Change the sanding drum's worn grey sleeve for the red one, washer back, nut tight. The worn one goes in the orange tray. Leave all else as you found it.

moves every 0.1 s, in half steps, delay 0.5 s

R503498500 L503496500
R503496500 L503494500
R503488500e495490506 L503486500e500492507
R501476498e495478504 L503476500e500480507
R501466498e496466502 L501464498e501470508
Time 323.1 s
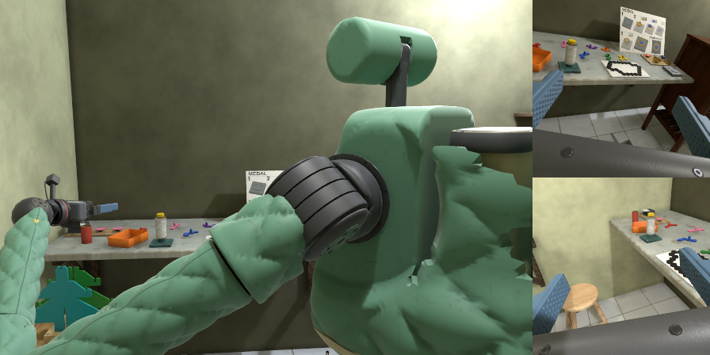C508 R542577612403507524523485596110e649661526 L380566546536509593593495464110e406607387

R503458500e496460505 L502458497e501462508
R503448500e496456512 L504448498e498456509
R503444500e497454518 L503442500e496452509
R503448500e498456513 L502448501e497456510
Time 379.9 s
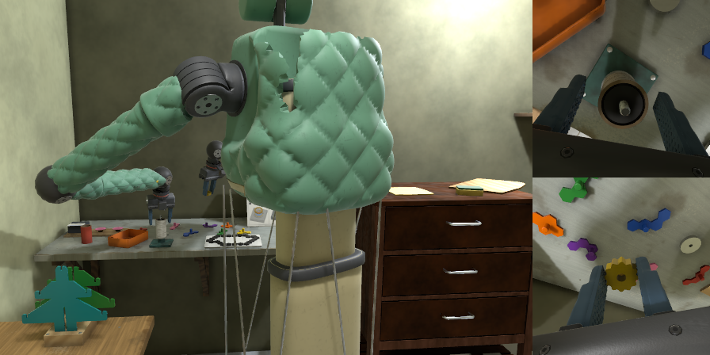C508 R432592727478595521436503423030e564504735 L385618690487595527591500542069e344552558

hold
hold
hold
hold
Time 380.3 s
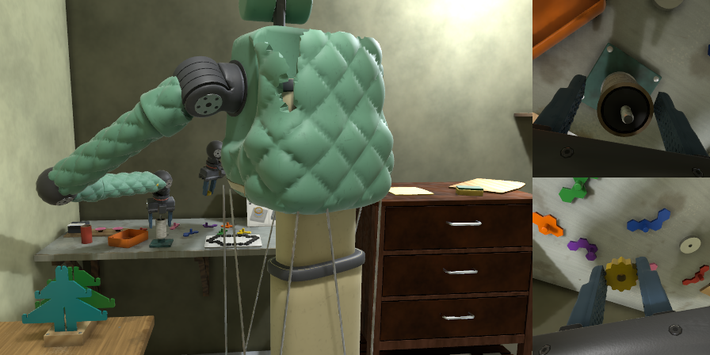C508 R432592727478595521437503423030e564504735 L385621690487595527591500542069e345553558

hold
L498498499500500500496
hold
hold
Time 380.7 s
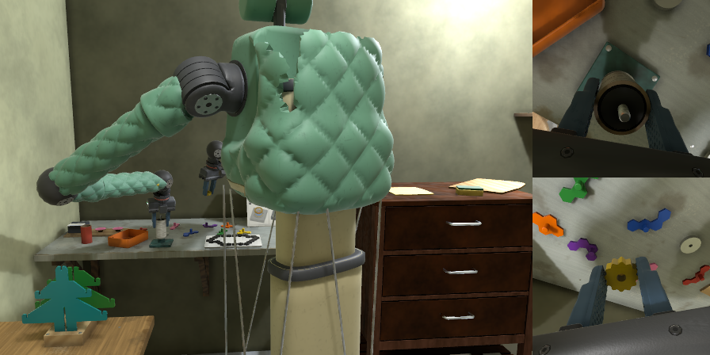C508 R432592727478595521436503423030e564504735 L385620690487595527590500543043e345553558

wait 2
L500474497
L500450497
L498424499
L498410499e484466515
L496396499e481460516
L486402499e484462515
L449442504499494502500e487472508
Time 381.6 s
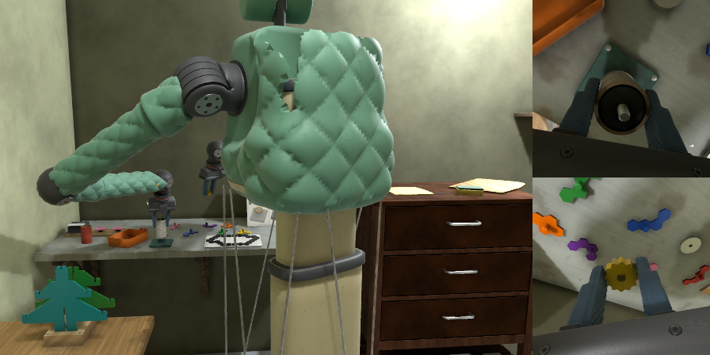C508 R432592727478595521436503423030e564504735 L385619690487595527590500543043e345553558

L416488512500490500500
L398516513500486500500
L390524513502486501500
L393530513502486501500
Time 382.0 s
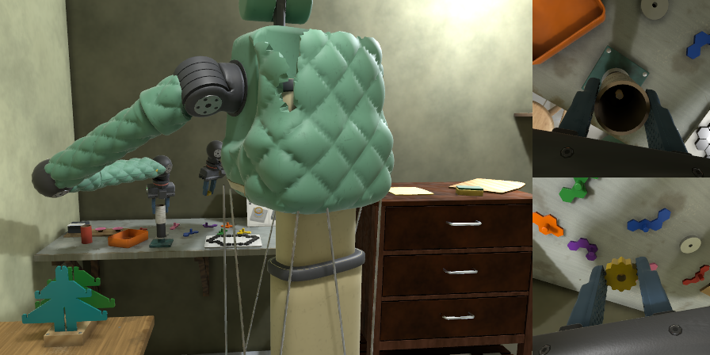C508 R432592727478595521436503423030e564504735 L385602690488595527590499543043e341546559

L404536511502488501500
L428550509502490501500
L456560505
L480554503
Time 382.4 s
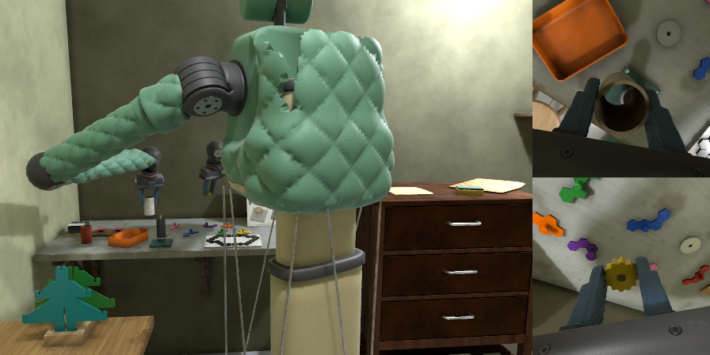C508 R432592727478595521436503423030e563504735 L370597692486596526587500549043e338542557

R503498500 L494536501
L503518500
L504504498
L504496498499498502500
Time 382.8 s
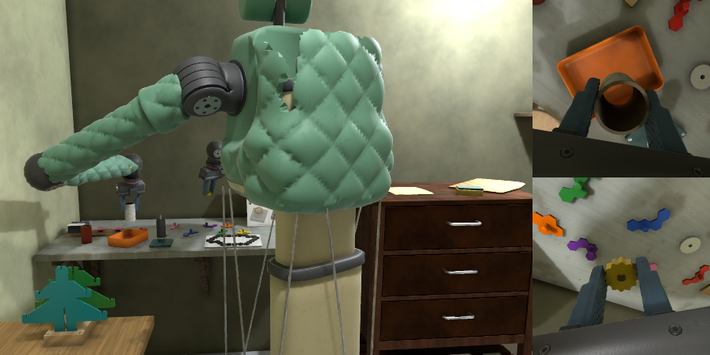C508 R431592727478595521436503423030e564504735 L349606695484595525583500556043e338542556

hold
L503496500500500500500
hold
L501500498
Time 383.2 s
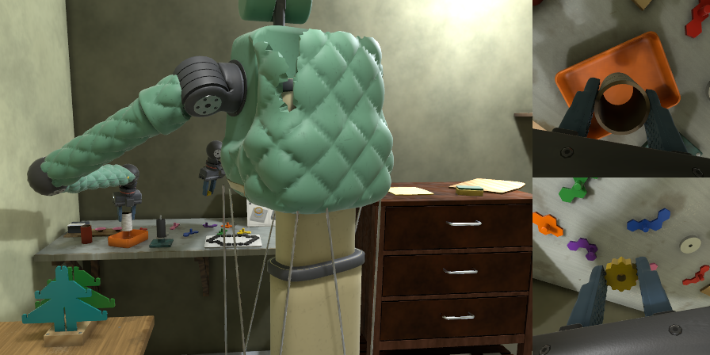C508 R431592727478595521436503423030e564504735 L346615695483595525582500557043e340545556

L503516500
L503536500
L504550501
L504548501
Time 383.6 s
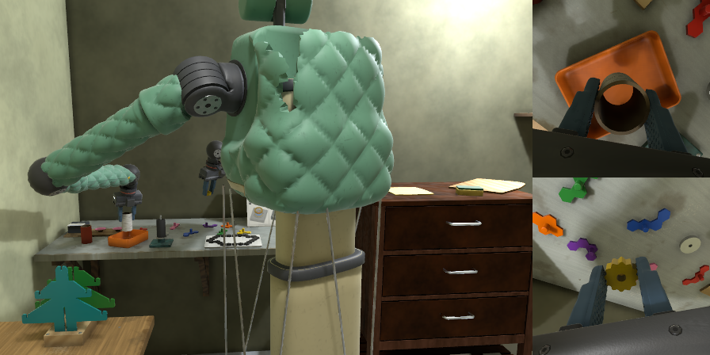C508 R432592727478595521436503423030e564504735 L347615695482595525582500557043e340546556

L504538498
L502524497
L501508498
hold
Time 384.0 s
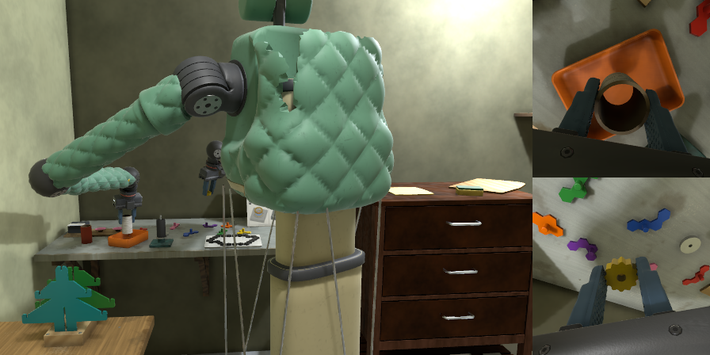C508 R432592727478595521436503423030e564504735 L347619695483595525582500557043e341547557

hold
hold
hold
L503496500
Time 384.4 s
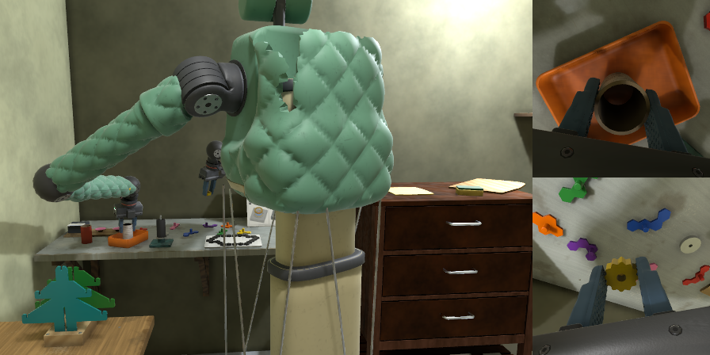C508 R431592727478595521436503423030e564504735 L347628695483595525582500557043e343551557

L504496501
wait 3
L503496500500500500519
hold
hold
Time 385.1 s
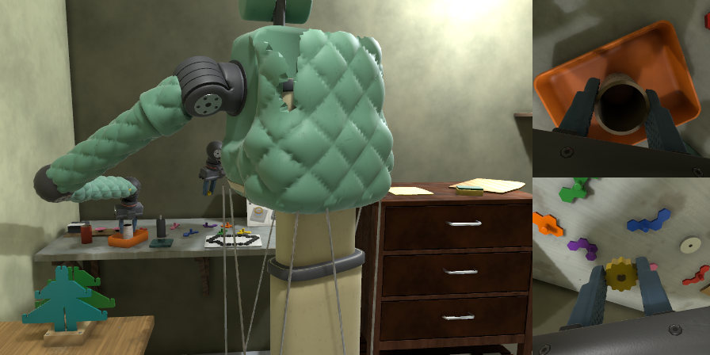C508 R432592727478595521436503423030e564504735 L347628696483595525582500557043e343551557

L501496498
L501486498
L501466498e495488514
L496444499500500500512e489478512
L486424499502498501500
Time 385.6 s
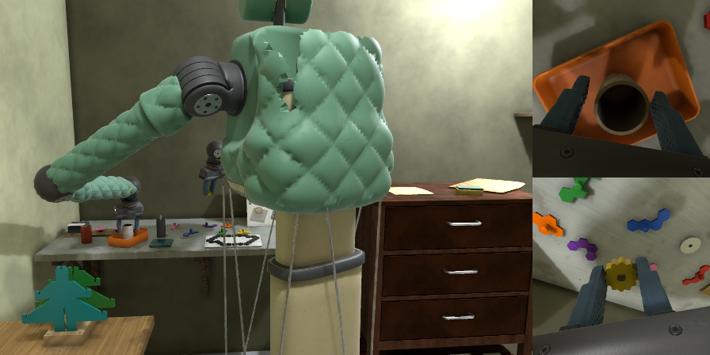C508 R432592727478595521436503423030e564504735 L347628696483595525582500557062e343551558

L462430501502496501500
L428456503503492502500
L406484502503490502500
L396496502503490502500
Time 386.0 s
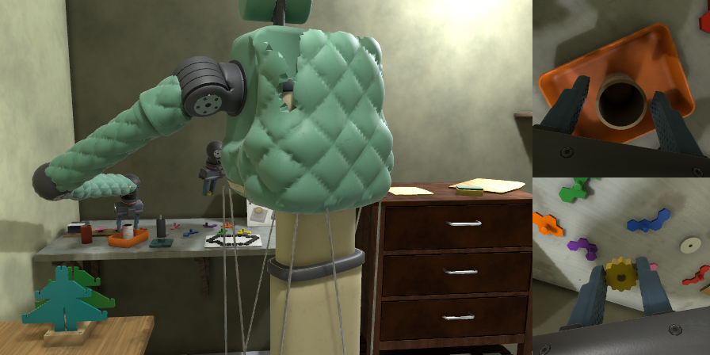C508 R431592727478595521436503423030e564504735 L347624696483595525582500557062e342549557

L396498505505490504500
L400498503504490505500
L406498502504490505500
L423498503503490502500
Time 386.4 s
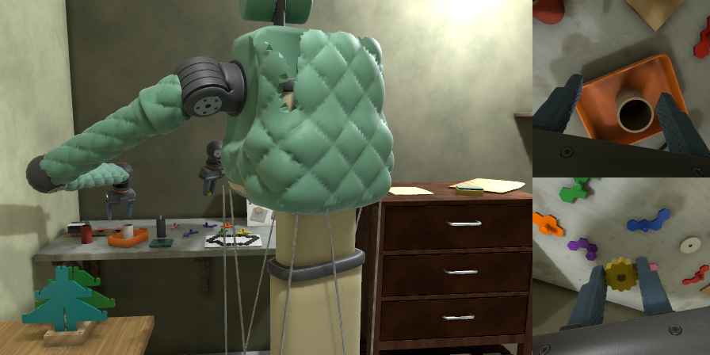C508 R432592727478595521436503423030e564504735 L336613696481595526580500560074e339544556

L440498503503492502500
L457496500
L476496499500498503500
L492494501
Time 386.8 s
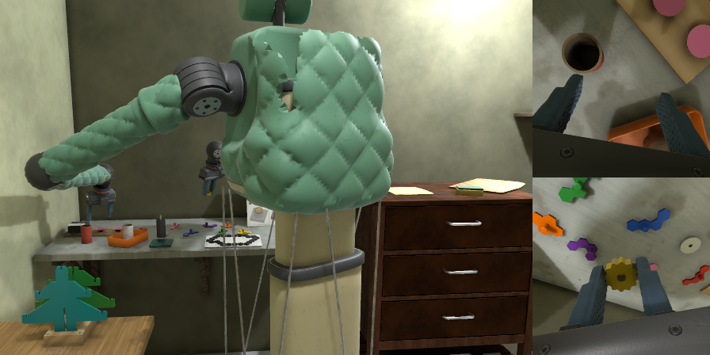C508 R431592727478595521436503423030e564504735 L313614697477594526575500566074e338542557

L500494500
L503494500502500501500
hold
hold
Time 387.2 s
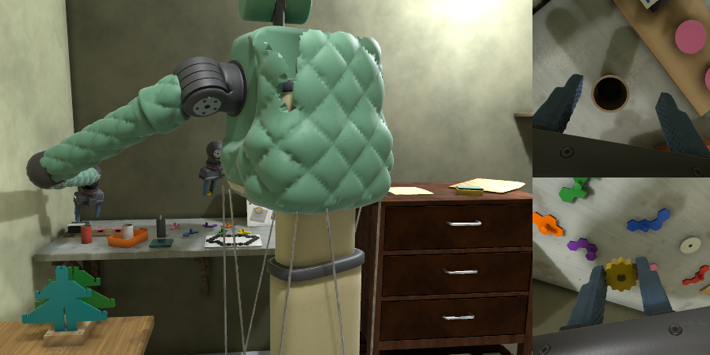C508 R431592727478595521436503423030e564504735 L301614698475593527572500569074e338541559

L502516497
L502536494
L500554493
L502556494
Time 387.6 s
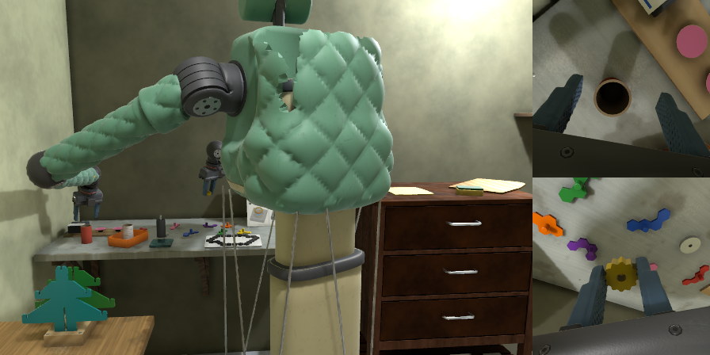C508 R431592727478595521436503423030e564504735 L301614698474593527572500569074e338541559

L504550495
L502532497
L502512497
hold
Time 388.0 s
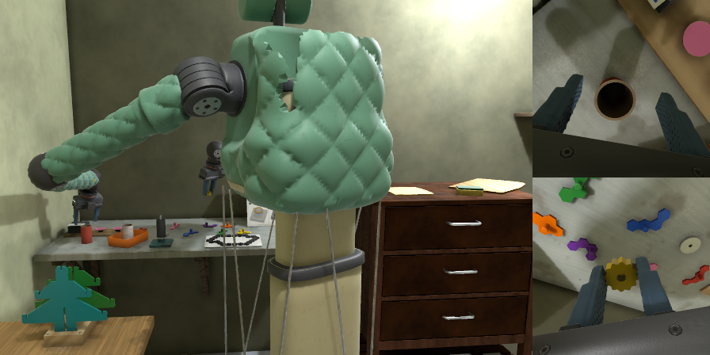C508 R431592727478595521436503423030e564504735 L300619697474593527572500569074e339542559

hold
L503496500500500500467
hold
hold
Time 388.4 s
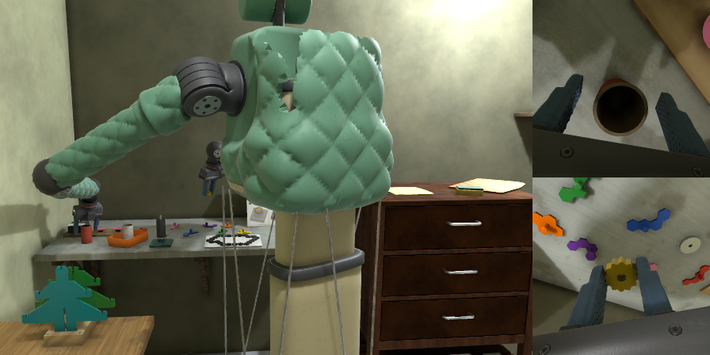C508 R431592727478595521436503423030e564504735 L300629697474593527572500569074e341546561

hold
hold
hold
hold
hold
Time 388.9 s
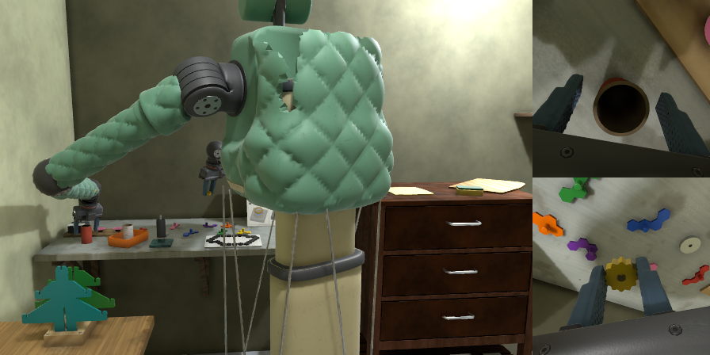C508 R431592727478595521436503423030e564504735 L300629697474593527572500569066e341547561

L501474498
L503450500
L507422498
L515406496e485466504
L534400498500504500500
L558412496500508500500
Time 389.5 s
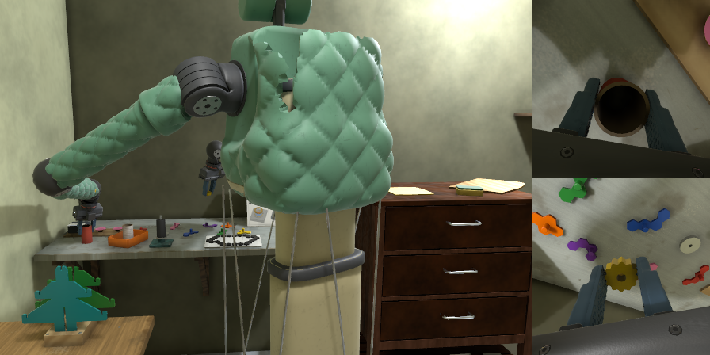C508 R431592727478595521436503423030e564504735 L300629697474593527572500569043e341547561

L582430497500512500500
L596452495498512499500
L608468493498514499500
L610476493500516500500
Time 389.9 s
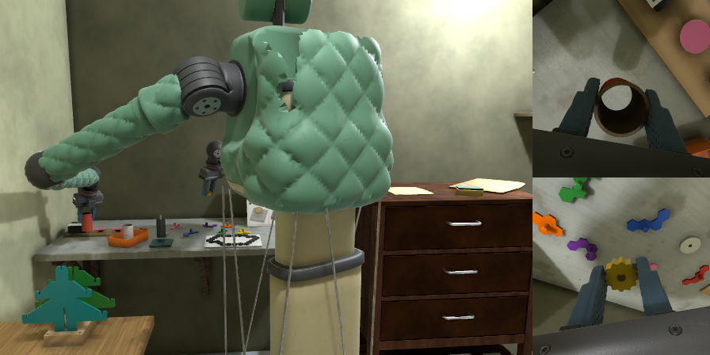C508 R431592727478595521436503423030e564504735 L302613697474593527572500569043e338541557

L610480493500514500500
L610480493498514499500
L610478493498514499500
L610478493500514500500
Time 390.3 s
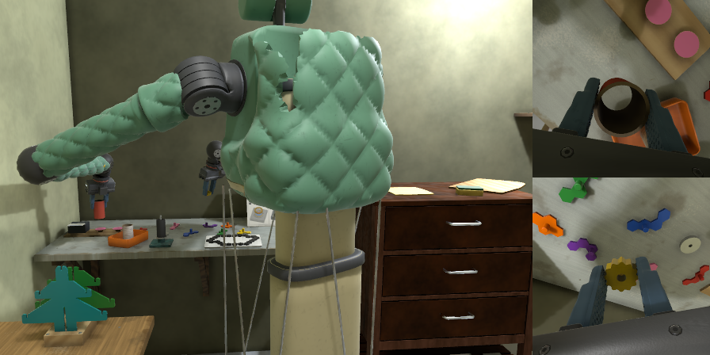C508 R432592727478595521436503423030e564504735 L319600695476593529578500563043e335536553

L610478493500516500500e506508522
L610480493500516500500e506508525
L608484493500512500500e510514530
L608490493498508499500
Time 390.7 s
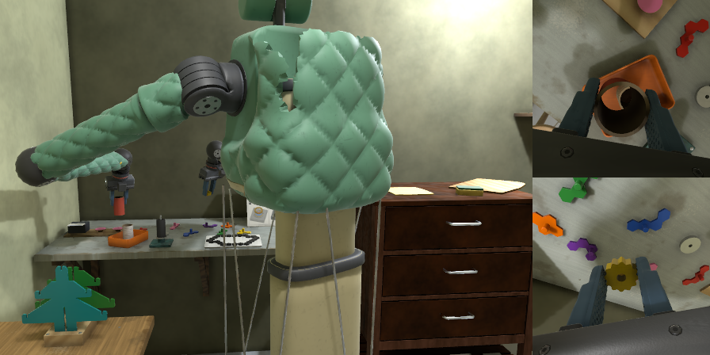C508 R431592727478595521436503423030e564504735 L342596694479593531584500554043e335538551

L598498493
L578506493
L554520495
L530528497
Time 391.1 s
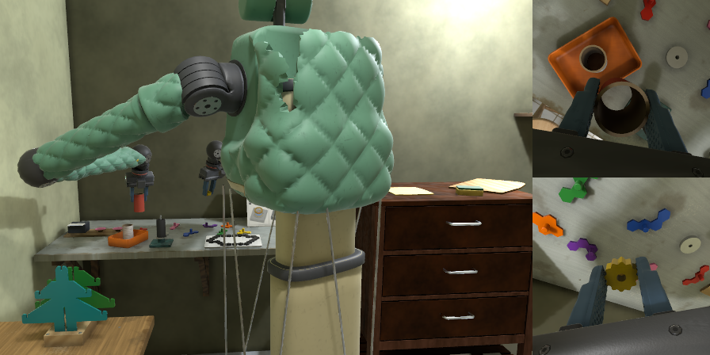C508 R432592727478595521436503423030e564504735 L367592692482592534590501544043e336539553

L511532498
L504526498
L501516498
hold
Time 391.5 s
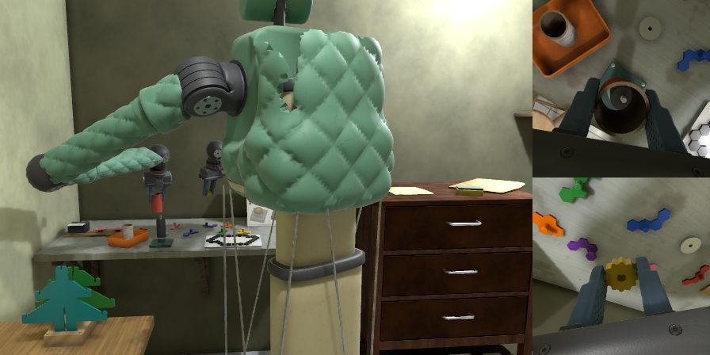C508 R432592727478595521436503423030e564504735 L383593691484593533590500543043e339543557

hold
hold
L501504498
L501514498
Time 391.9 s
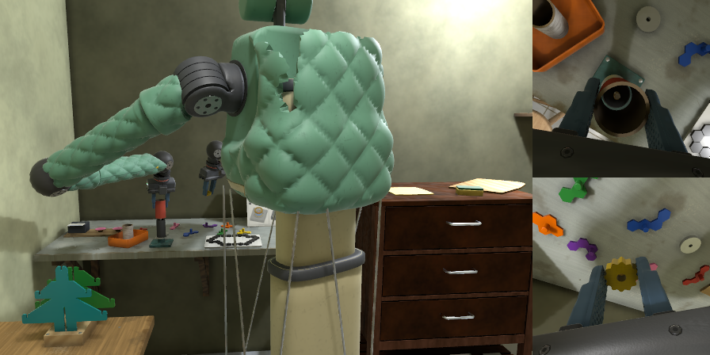C508 R432592727478595521436503423030e564504735 L385600690484593533590500543043e341546557

L504520498
L504526498
L501542498503500500500
L501558498
L502562497e514522508
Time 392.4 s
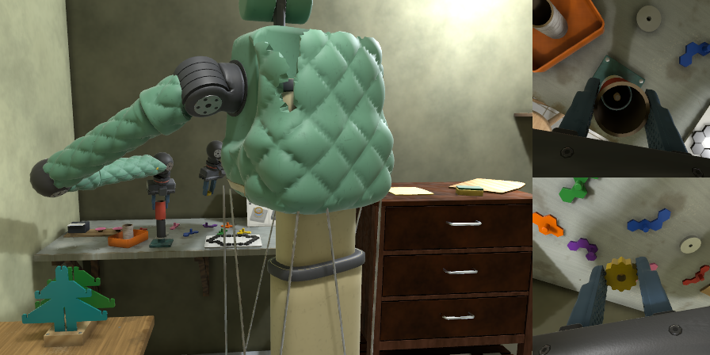C508 R432592727478595521436503423030e564504735 L385601691484593533590500543043e341547557

L503554500
L503538500
L501526498
L501510498
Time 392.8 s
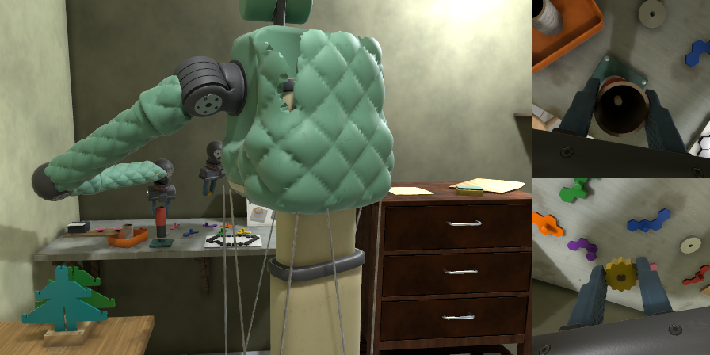C508 R432592727478595521436503423030e564504735 L385609691484593534590500543043e342550556

hold
hold
L503498500500502500519
hold
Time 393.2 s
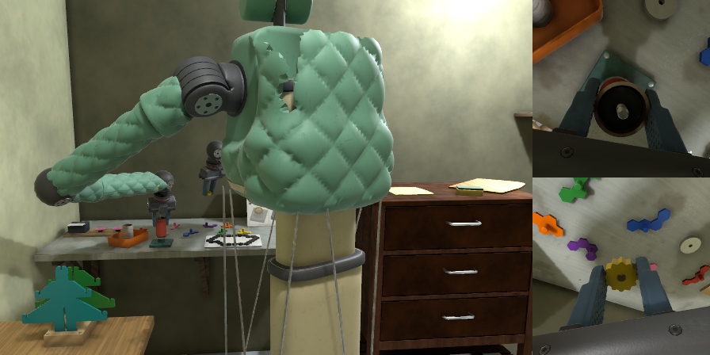C508 R432592727478595521436503423030e564504735 L385620691484593534590500543043e345554556

L501498498500500500500
L501498498
hold
hold
L501484498
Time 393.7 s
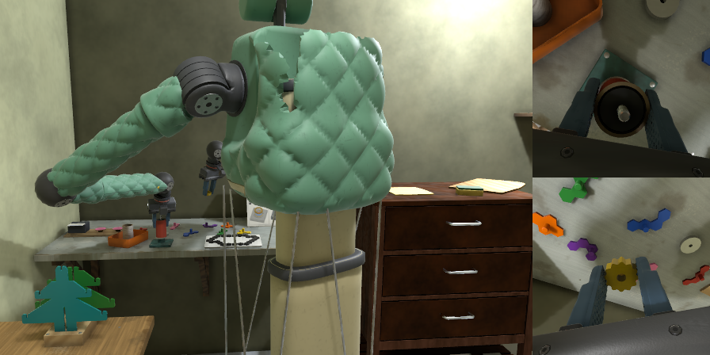C508 R432592727478595521436503423030e564504735 L385620691484593534590500543043e345554556

L501464498
L501440508500500500512
L498422523498500499500
L493432550496502499500
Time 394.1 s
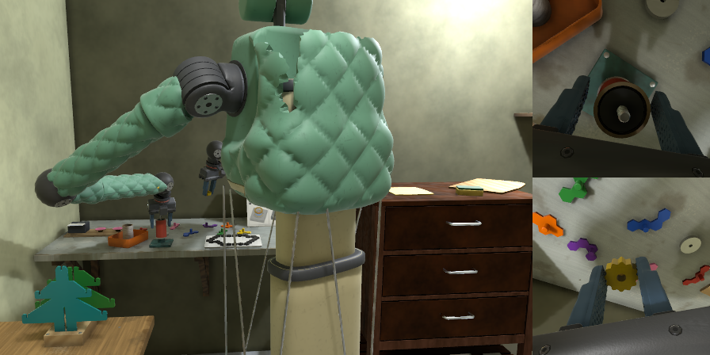C508 R432592727478595521436503423030e564504735 L385621691484593534590500543062e345554556

L487462580494504498500
L487494600492504497500e526494602
L484504605494504498500
L486518599496504499500
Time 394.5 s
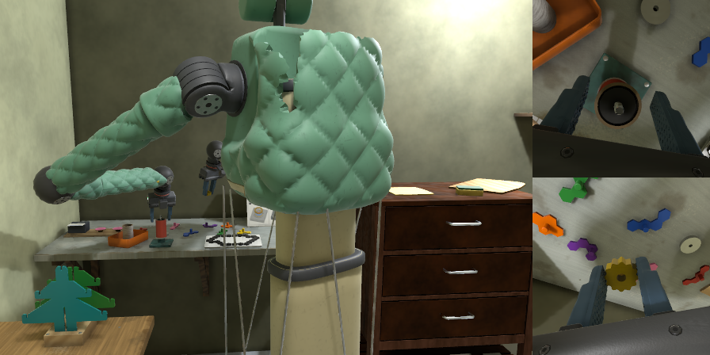C508 R432592727478595521436503423030e564504735 L385612692484593534591500542068e344552556

L489546579496504499500
L492566554
L496576522
L499568502
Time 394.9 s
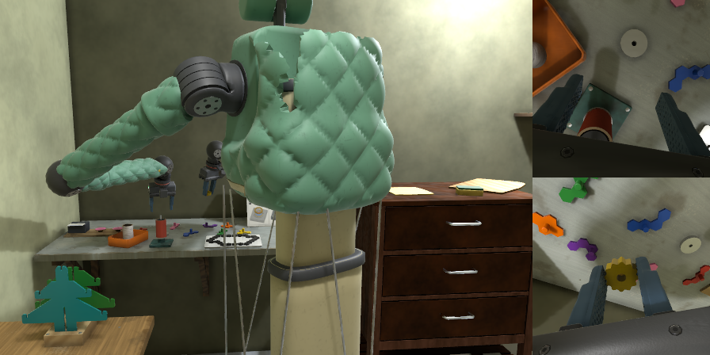C508 R432592727478595521436503423030e563504735 L382606710487594530592500540074e345549571

L499548494
L501528496500500500500
hold
L501502498
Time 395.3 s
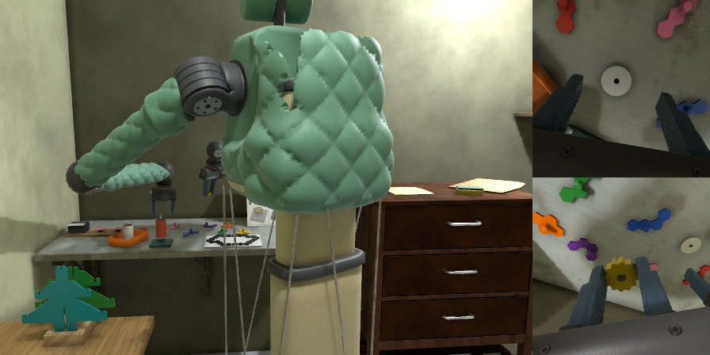C508 R432592727478595521437503423030e564504735 L380617725488595528592500538074e353550587

hold
hold
hold
hold
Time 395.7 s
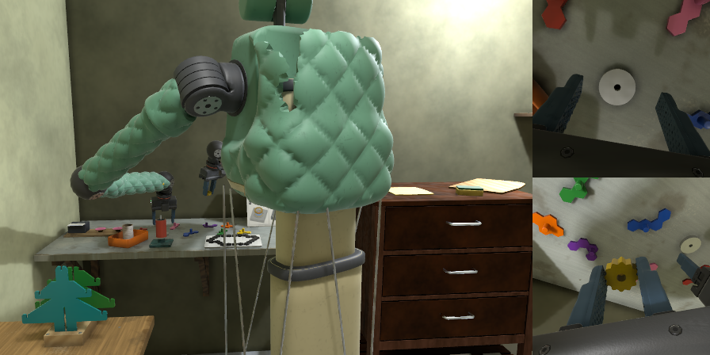C508 R432592727478595521436503423030e564504735 L379626725488595528592500538074e356555587

L501496496
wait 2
L500498497
hold
L500500497
L501516498
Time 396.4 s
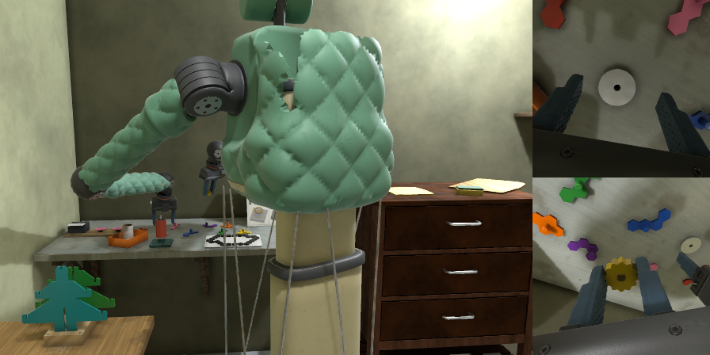C508 R432592727478595521436503423030e564504735 L380627725488595528592500538074e356555587

L501536498
L501546498
L500542497
L500530497
L500522497
L500510497
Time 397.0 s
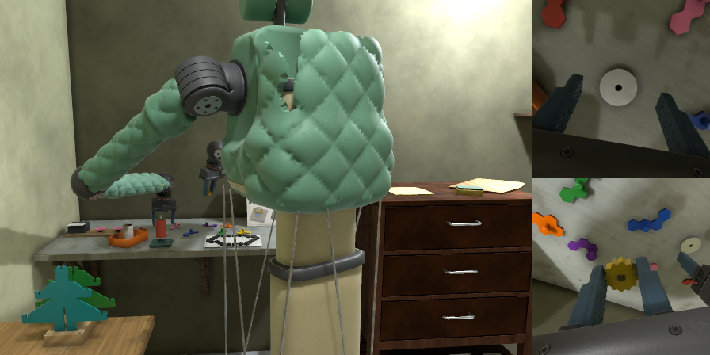C508 R432592727478595521436503423030e564504735 L379629725488595528592500538074e357556587

hold
hold
L501496498501500498462
hold
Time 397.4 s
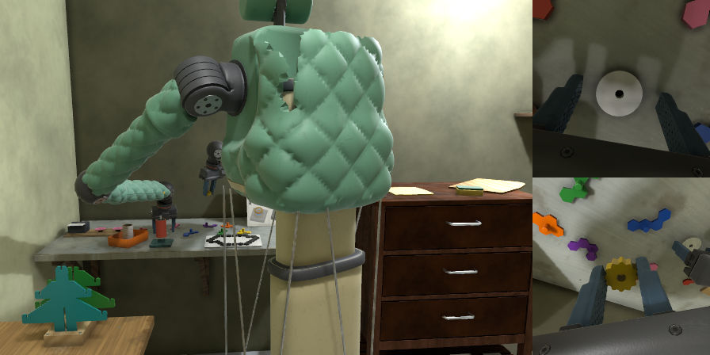C508 R432592727478595521436503423030e564504735 L379637725488595528592500538074e359559587

hold
hold
hold
hold
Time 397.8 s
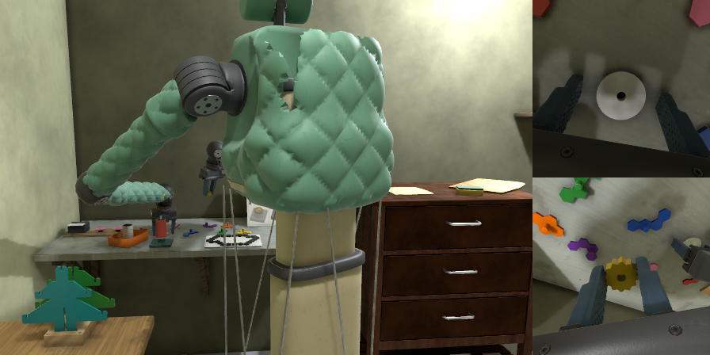C508 R432592727478595521436503423030e564504735 L379639725488595528592500538074e360559587

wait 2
L501474498
L501446498
L500414497
L500396497
L500382497
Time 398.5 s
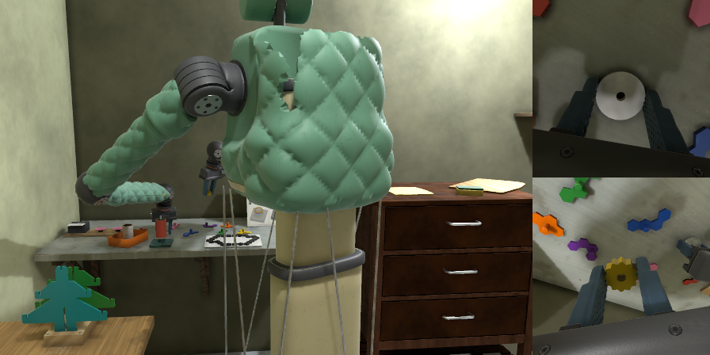C508 R432592727478595521436503423030e564504735 L379639725489595528592500538046e360559587

L503386492
L505398466
L512418437500498500500e468472469
L515452409500496500500
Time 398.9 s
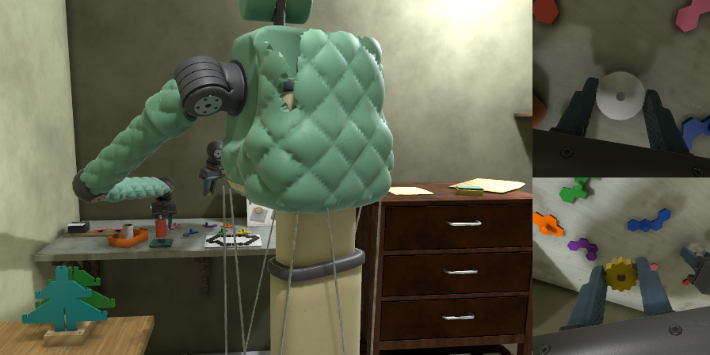C508 R432592727478595521436503423030e564504735 L379627724489595528592500538046e355554586

L519480394500496500500
L521496391498496499500
L521502396498496499500
L517508418
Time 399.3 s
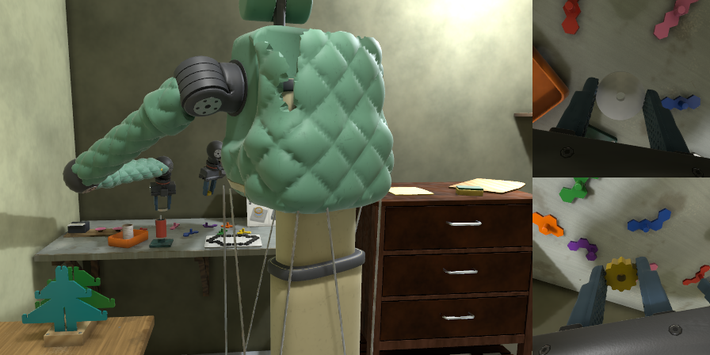C508 R432592727478595521437503423030e564504735 L380605720489595528592500539046e348547581

L512516444498498499500
L507522470
L504526488
hold
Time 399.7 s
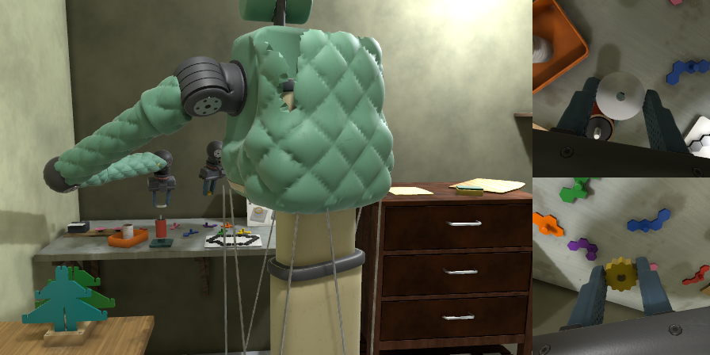C508 R432592727478595521436503423030e564504735 L383600702488595528591500541046e343546568

L504504498
hold
hold
L501496498
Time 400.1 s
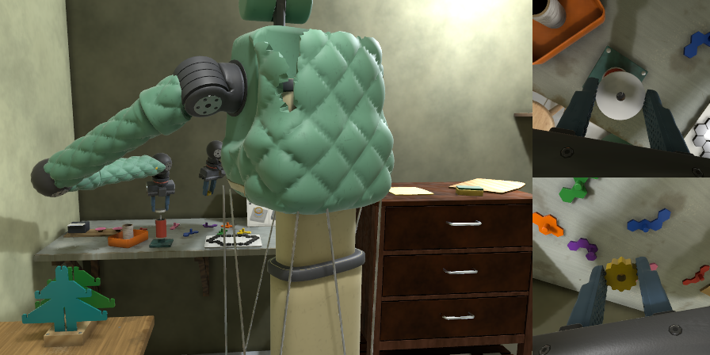C508 R432592727478595521436503423030e564504735 L385603689488595528591499542046e341547558

hold
L502496501
hold
hold
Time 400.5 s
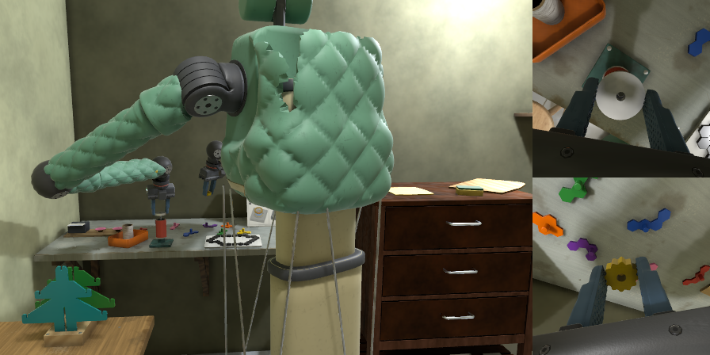C508 R432592727478595521437503423030e564504735 L386606689488595527591499542046e342548557

hold
L501502498
L501506498500500503500
L503506500
L503506500
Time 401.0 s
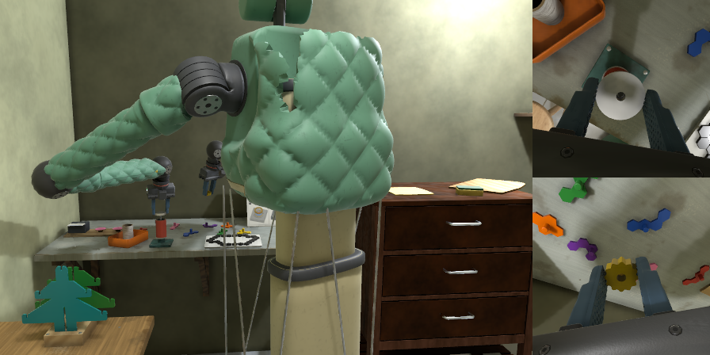C508 R432592727478595521436503423030e564504735 L386606689488595527591499542046e342548558

L501510498
L501514498
L501514498
L501512498
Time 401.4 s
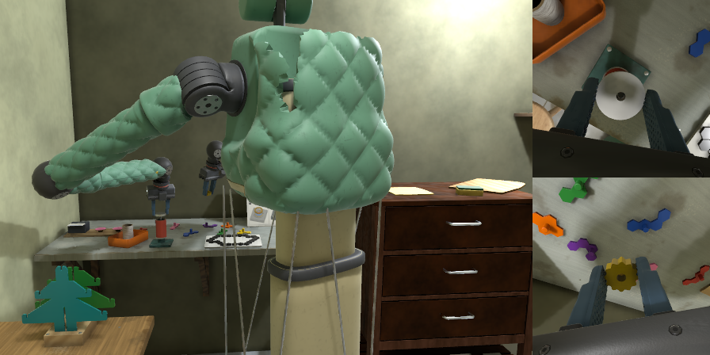C508 R432592727478595521436503423030e564504735 L386607689487595528591500542046e342548558

L501506498
hold
hold
hold
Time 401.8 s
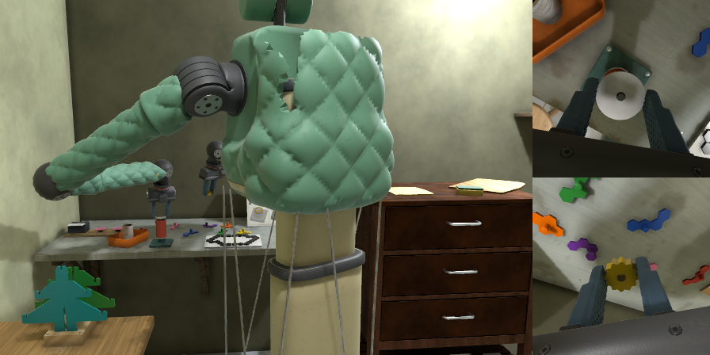C508 R432592727478595521436503423030e564504735 L386610689487595527591500542046e343549558

L501500498500500500520
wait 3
L503492500
L503476500
L498456496500498500500e492482511
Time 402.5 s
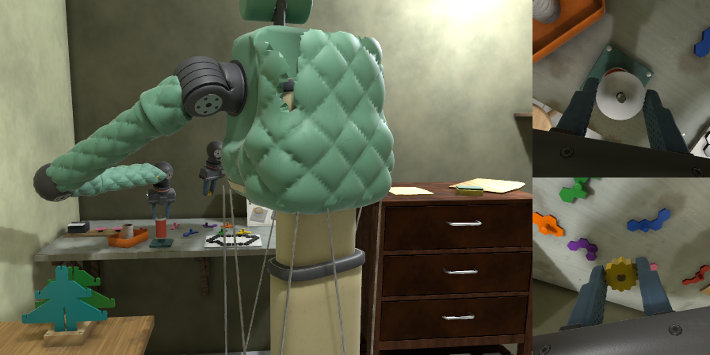C508 R432592727478595521436503423030e564504735 L386611689487595528591500542046e343550558

L483442480500494500500
R500496497 L463438462500490500500
R485498484498500499500 L444456445500486500500
R467502468496500495500 L429474432500484500500
